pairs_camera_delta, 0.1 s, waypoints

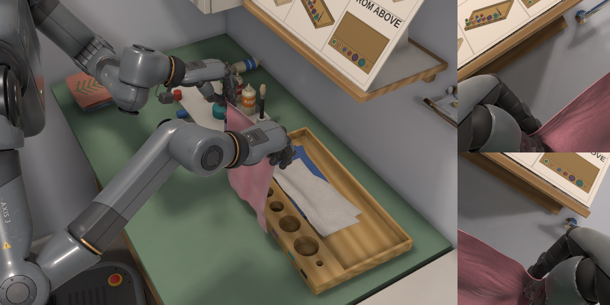R 88 4 1024, 31 42 85, 80 -60 0, 0, tips 21 51 120, 25 61 127, 6 38 119, -13 48 121. L 1 -111 1147, 44 59 67, -80 60 0, 0, tips 15 -40 124, 24 -49 125, 6 -50 125, -13 -47 121. Camera 991, -1 -72 -69

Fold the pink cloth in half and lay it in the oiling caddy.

R: position x=+0 y=+0 z=-1 rotation rx=-0.4 ry=+0.0 rz=-0.2 grip=+1 thumb thumb_x=+1 thumb_y=+24 thumb_z=-15 index index_x=-3 index_y=-34 index_z=-15 middle middle_x=+0 middle_y=-1 middle_z=-1 ring ring_x=+0 ring_y=+0 ring_z=+0 | L: position x=+0 y=+0 z=+0 rotation rx=-0.9 ry=+0.0 rz=-0.1 thumb thumb_x=+8 thumb_y=-38 thumb_z=-21 index index_x=-2 index_y=+22 index_z=-12 middle middle_x=+0 middle_y=+12 middle_z=-7 ring ring_x=+0 ring_y=+0 ring_z=+0
